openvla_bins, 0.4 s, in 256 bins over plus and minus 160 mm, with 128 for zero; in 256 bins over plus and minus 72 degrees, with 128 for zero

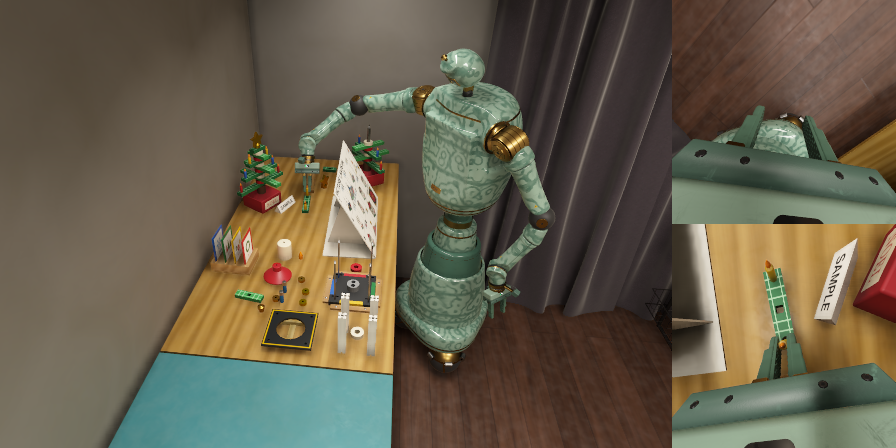R -132 -159 2224, -2 99 14, -100 -2 2, 10. L 677 371 2046, 13 89 43, -87 31 -37, 54. Base. Camera 1954, 0 -83 -56

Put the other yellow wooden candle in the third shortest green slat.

127 137 132 128 128 128 0 128 128 128 128 128 128 125 128 128 128
